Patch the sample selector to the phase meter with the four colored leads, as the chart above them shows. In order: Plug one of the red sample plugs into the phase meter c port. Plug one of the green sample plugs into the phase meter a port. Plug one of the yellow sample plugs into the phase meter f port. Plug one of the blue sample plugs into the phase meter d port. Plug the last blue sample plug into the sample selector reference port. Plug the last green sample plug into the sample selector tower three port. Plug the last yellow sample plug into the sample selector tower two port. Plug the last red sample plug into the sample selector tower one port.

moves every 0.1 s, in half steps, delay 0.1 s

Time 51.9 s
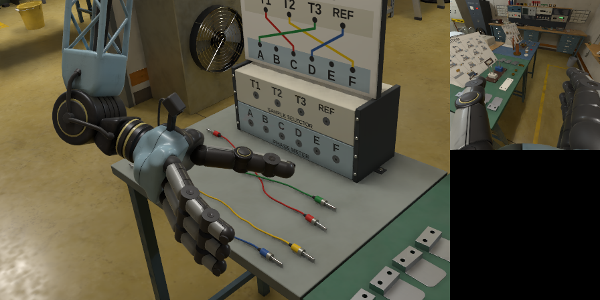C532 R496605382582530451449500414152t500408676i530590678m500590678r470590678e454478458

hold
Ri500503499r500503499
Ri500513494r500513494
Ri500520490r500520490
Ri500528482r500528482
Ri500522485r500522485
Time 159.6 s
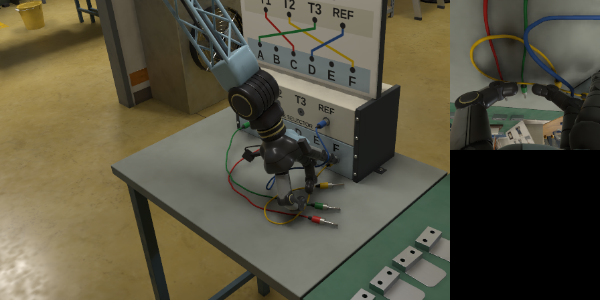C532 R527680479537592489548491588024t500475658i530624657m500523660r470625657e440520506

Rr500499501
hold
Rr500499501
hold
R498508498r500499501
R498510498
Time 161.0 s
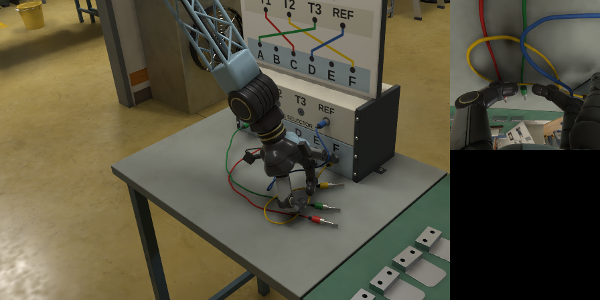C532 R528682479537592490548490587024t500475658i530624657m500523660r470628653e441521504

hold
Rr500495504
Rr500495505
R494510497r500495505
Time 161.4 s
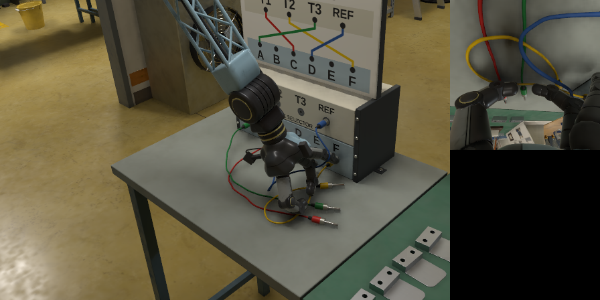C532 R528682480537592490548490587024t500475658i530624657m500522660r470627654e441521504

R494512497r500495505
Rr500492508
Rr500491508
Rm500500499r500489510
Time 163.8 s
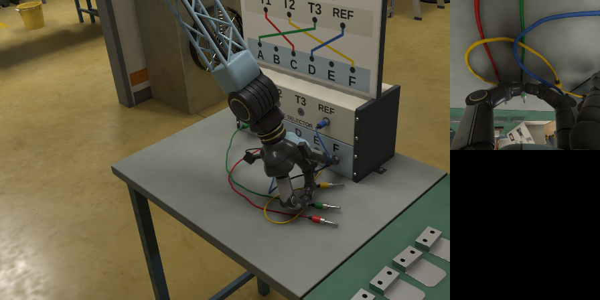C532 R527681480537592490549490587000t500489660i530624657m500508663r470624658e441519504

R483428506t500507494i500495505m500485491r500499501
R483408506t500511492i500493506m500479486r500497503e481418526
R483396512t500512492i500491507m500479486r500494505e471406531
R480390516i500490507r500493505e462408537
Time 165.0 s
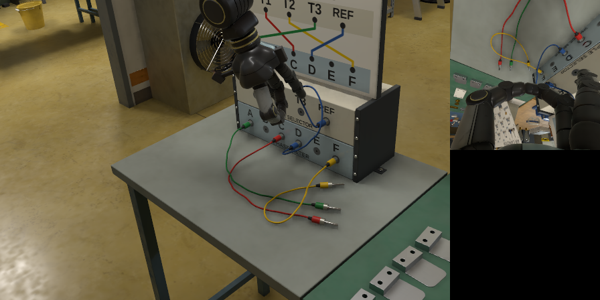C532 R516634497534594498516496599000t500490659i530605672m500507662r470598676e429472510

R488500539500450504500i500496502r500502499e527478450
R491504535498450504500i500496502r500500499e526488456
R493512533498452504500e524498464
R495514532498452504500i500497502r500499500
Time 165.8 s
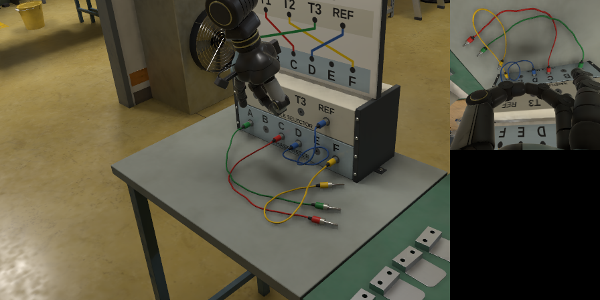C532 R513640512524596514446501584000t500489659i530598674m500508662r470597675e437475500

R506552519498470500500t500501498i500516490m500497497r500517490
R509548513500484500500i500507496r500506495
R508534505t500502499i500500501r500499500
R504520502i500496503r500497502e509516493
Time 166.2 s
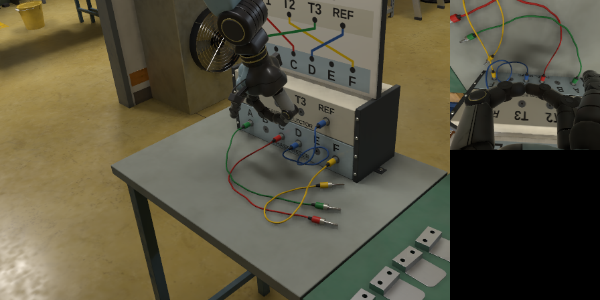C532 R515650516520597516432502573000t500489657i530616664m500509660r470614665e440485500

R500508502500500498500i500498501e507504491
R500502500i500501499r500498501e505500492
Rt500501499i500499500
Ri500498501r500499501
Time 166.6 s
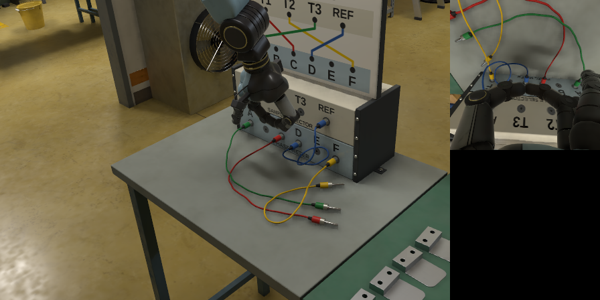C532 R515652516521596516431503573000t500489657i530613666m500509660r470611667e441486499

hold
R497490492t500499500i500501500m500499499r500502499
R492474481t500492500i500507495m500507499r500507495
R487458465500508500500t500486502i500512491m500514500r500512491
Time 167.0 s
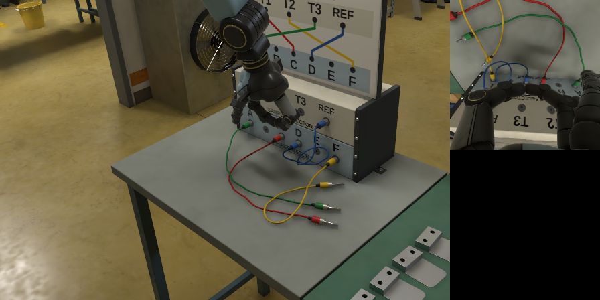C532 R514650514521596516432503573000t500487657i530613666m500510660r470613666e441483497

R483448450502520500500t500486500i500512491m500515500r500512490
R481450442504534500500t500490500
R486454438506546501500m500504500
R490462441506550501500t500499500r500502499e497450464
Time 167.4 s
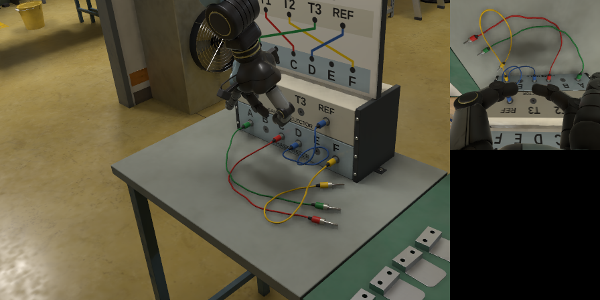C532 R511639502525596514451501587026t500475657i530624658m500524660r470624657e441469489

R493470445504552500500e499462466
R497480449504552498500e501472470
R502486454504552496500m500499500e507480465
R506496456504552498500t500501500e517490447
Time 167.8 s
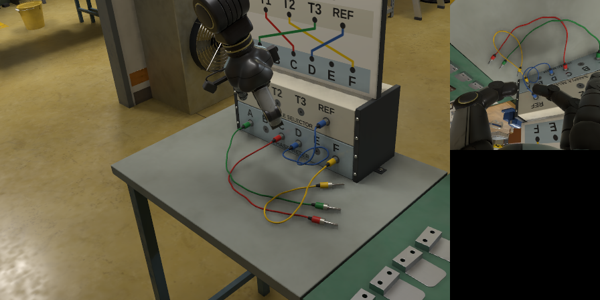C532 R510634491531595506488497599026t500475658i530624658m500524660r470625657e442462480

R510504461504550496500e524502436
R515516465504550496500e525516450
R523528466505556494500e523530470
R531550471503554494500e525556492
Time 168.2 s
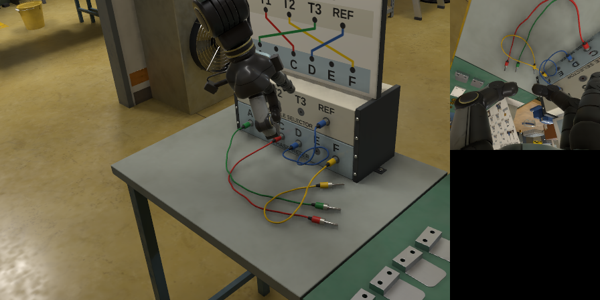C532 R514637483534594497527494596024t500475658i530624658m500523660r470625657e447465470

R538574478501548494500
R540594484500534496500
R539610488500516498500
R533610491
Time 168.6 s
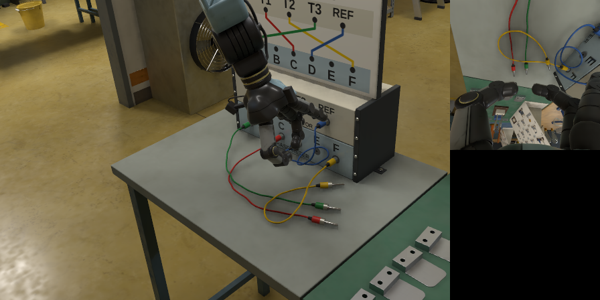C532 R522656479534593488551493586024t500475658i530624658m500523660r470625657e454486469

R524602496e516602504
R516582500e510584505
R510564499
R508542501
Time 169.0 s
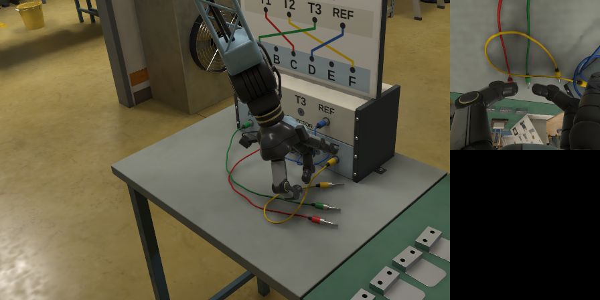C532 R525675478534593487551493586024t500475658i530624658m500523660r470625657e457505468

R504522500
R502508500
hold
hold
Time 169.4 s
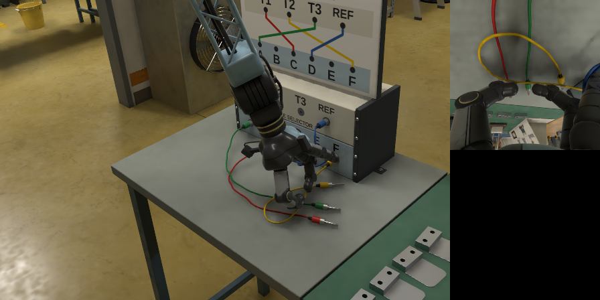C532 R526678478534593488550493586024t500475658i530624658m500523660r470625657e457508469

hold
R500502504
R497504508
R497506510
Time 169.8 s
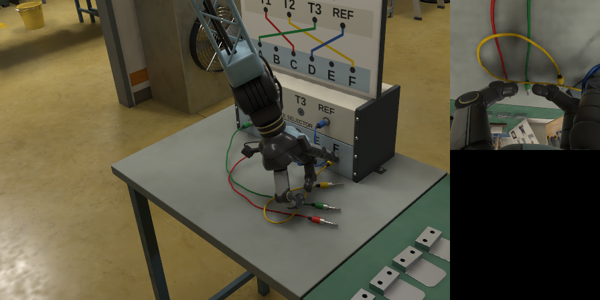C532 R526678479535593488550492586024t500475658i530624658m500523660r470625657e457508470

R499506508
R499506508502500498500
R500506504
R500508500500500500500
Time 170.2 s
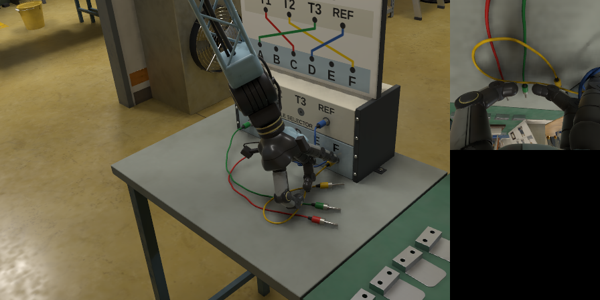C532 R526679481535593489550491586024t500475658i530624658m500523660r470625657e456509472

R502508498
R504508496
R502508498
R502508498
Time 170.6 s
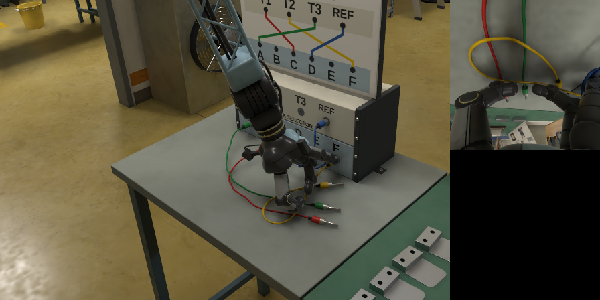C532 R526681480535593489550491586024t500475658i530624658m500523660r470626656e456511471

R504506498
R504506496r500499500
R506506497
R506506497r500499501
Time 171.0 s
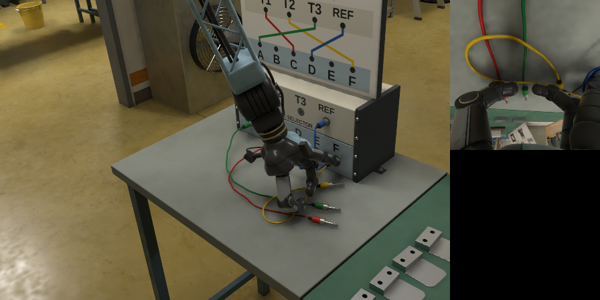C532 R527682480535593489550491586024t500475658i530624658m500523660r470624657e457513470

R506506497
R506506497i500501498
R506506497
R509506495i500502497
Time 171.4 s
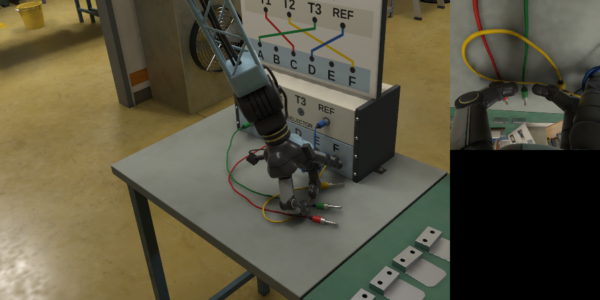C532 R529684479535593489550492586024t500476658i530622659m500523660r470624657e457515468

R509506495m500499500
R507508495
R504510498t500499501i500505494r500500499
R500498500i500506493
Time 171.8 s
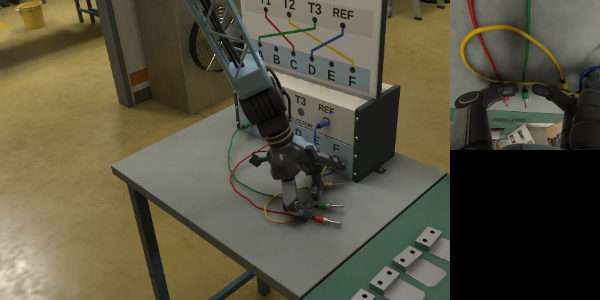C532 R530684478535593489550492586023t500476657i530621660m500523660r470624658e458517466

Ri500506492r500501499
Ri500507491
Rt500499501i500505495
hold
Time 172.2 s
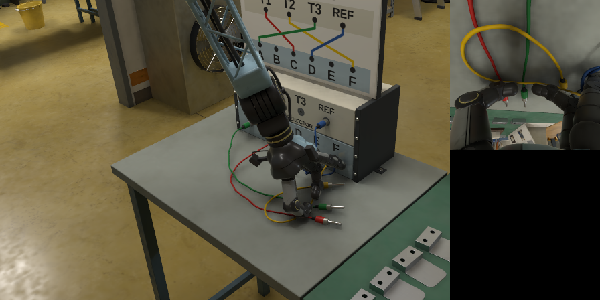C532 R530684478535593489550492586023t500476658i530623658m500522660r470625656e458516466

Ri500502498
R502502498
R502506498i500502498
hold
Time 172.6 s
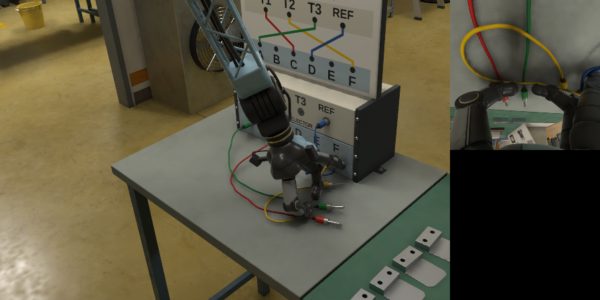C532 R530684478535593489550492586023t500476657i530622659m500522660r470625657e458516466

R500506500t500498502i500503497
Ri500504496m500501500
Ri500505495
Ri500506494
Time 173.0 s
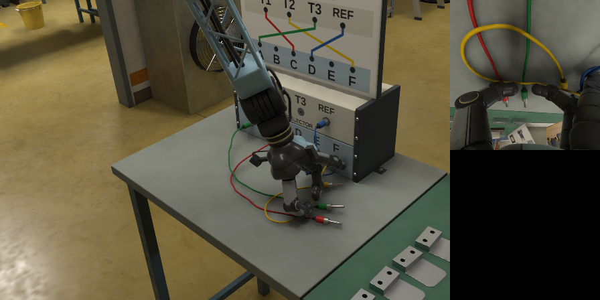C532 R530684478535593489550492586023t500476658i530622659m500522660r470625657e458516466

Ri500506493
R500508500i500506493m500501501
R500510500i500506493
R500510500i500506492
Ri500506492
R500510500t500497503i500506491
Ri500506492
Ri500502498
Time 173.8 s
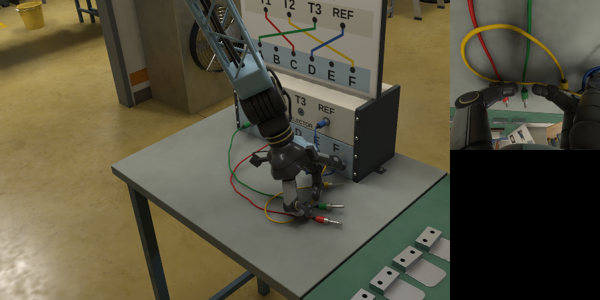C532 R530684478535593488550492586023t500476657i530625656m500522660r470625657e458517466

Ri500499500
R500514500
R500516500
Rt500496503
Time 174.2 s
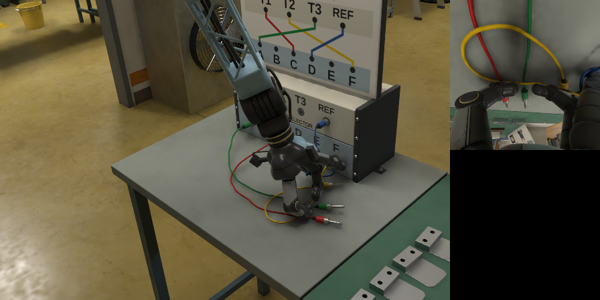C532 R530684478535593488550492586023t500476657i530620661m500523660r470625657e458517466

Ri500504496
Rt500496504
Ri500505495
R500514500i500506494
R498502502i500506493
R494488503t500495504i500507492
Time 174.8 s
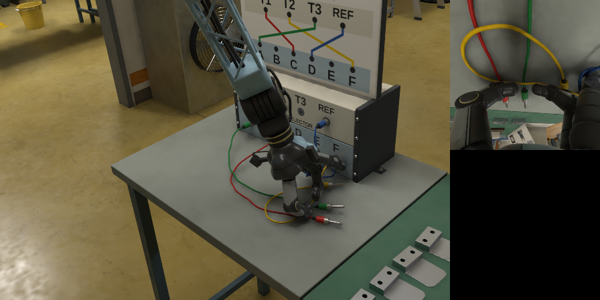C532 R530684478535593488550492586023t500476658i530620661m500522660r470625657e458516466

R489478505i500506494m500501501
R487468507i500504496
R491476507t500500499
R495490506t500503497i500504496
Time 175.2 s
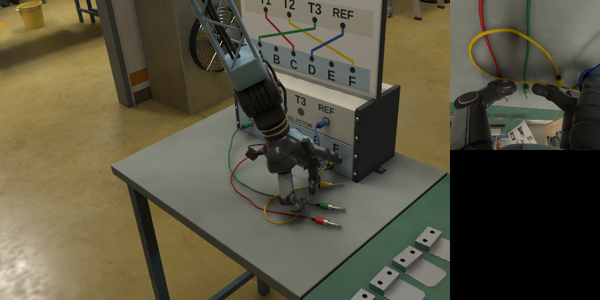C532 R528679480535593489550492586028t500472661i530620661m500523661r470625657e457510470

Ri500505495
hold
Ri500506493
R498500500i500507493
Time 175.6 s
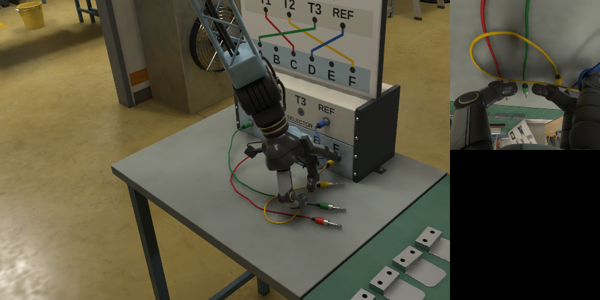C532 R528679480535593489550492586025t500474658i530620661m500523661r470625657e457510470

Rt500501500i500507492
Rt500499500i500508491m500502499
R500500496500494500500i500508490
R501504492500490500500i500508489m500502499
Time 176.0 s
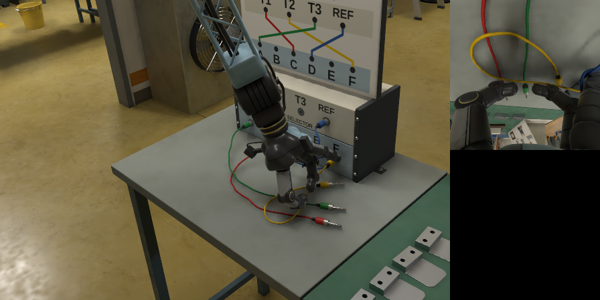C532 R528679479535593489549492587026t500474658i530624658m500524660r470625657e457510470

R499506490500488500500i500508489m500502500e500500496
R499506492i500509488e502506496
R503506494i500508488
R504506498i500507491
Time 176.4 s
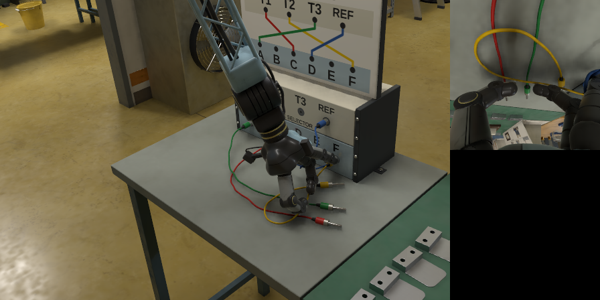C532 R528680478536593491544492589028t500474658i530629653m500525660r470625657e457511470

R504508500i500498501
R504506500500498500500i500496504
R502506498i500496504
R504506498m500499500
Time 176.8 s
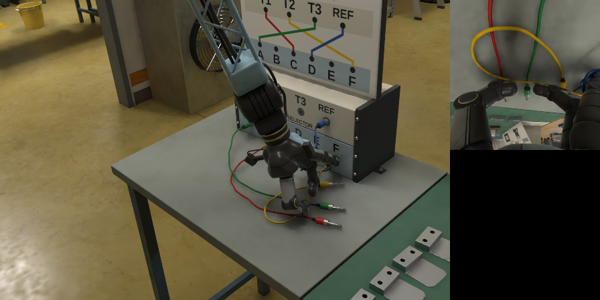C532 R528682478536593491544492590028t500474658i530624658m500525660r470625657e457512469

R506508497i500502498
R506506497
R506506497
R508504497i500503497
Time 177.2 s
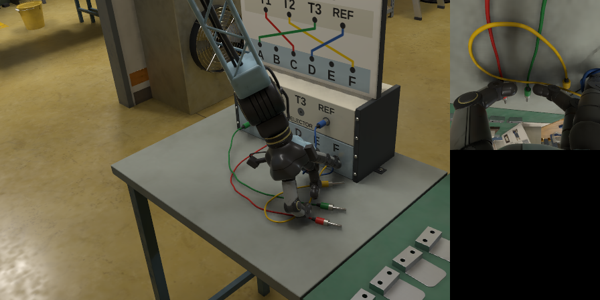C532 R530683477535593491543492590027t500474658i530623658m500524660r470625656e458514467

R508506497
R508506497i500504496
R506506497
R506504497i500505495
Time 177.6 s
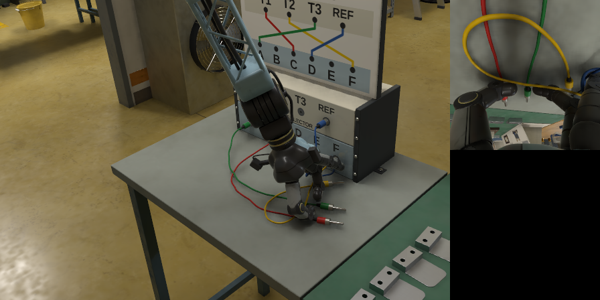C532 R531684476535593491543492590027t500474658i530624658m500524660r470625656e458516464

R506506497
R504508498i500504495
R500500500i500504495
Ri500504495
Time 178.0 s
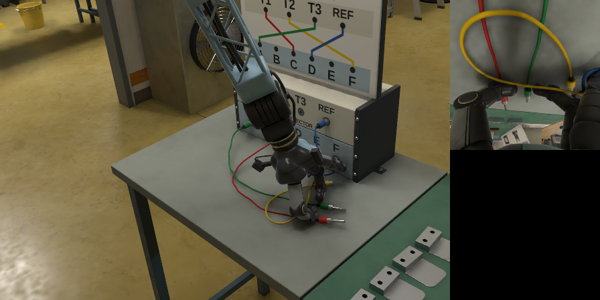C532 R532685476535593491544492590027t500474657i530625657m500524660r470625656e459517463

Ri500503495
Ri500503495
Ri500504494
Ri500505492
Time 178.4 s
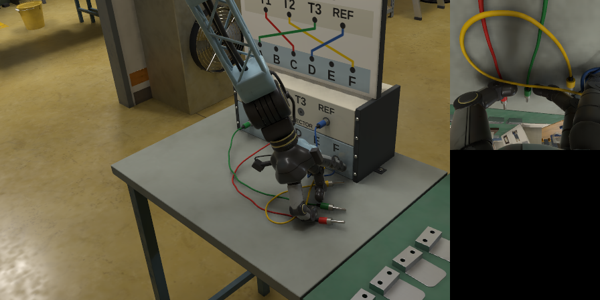C532 R532685476535593491543492590027t500474658i530624658m500524660r470625656e458517463

Ri500507491
R502502500t500499501i500508489
R502504500i500508489
R500506498i500507491
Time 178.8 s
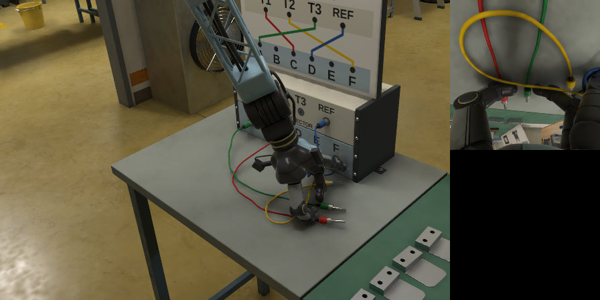C532 R532685476535593491544492590027t500474658i530628654m500524660r470625656e459517463

Ri500499500
Ri500497503
Ri500497503
hold
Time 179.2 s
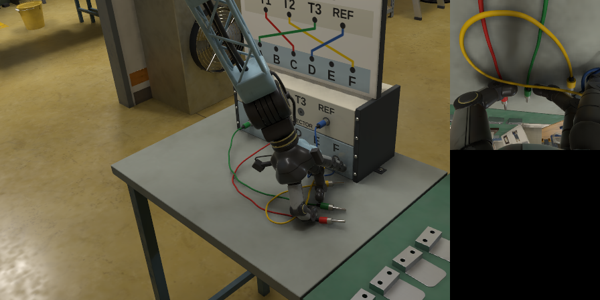C532 R532685476535593491544492590027t500474657i530623658m500524660r470625656e459517463

Ri500502497
Rt500501501i500501498m500498500
Rt500504501m500495500
hold
Rm500495500
R502504502t500503500m500495500
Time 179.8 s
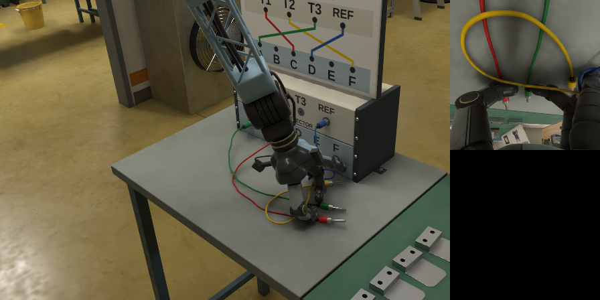C532 R532685476535593491544492590020t500477657i530620661m500520660r470625656e459517463

Rm500495500
Rt500503500m500495500
Rt500503500m500495500
Rt500504501m500495500
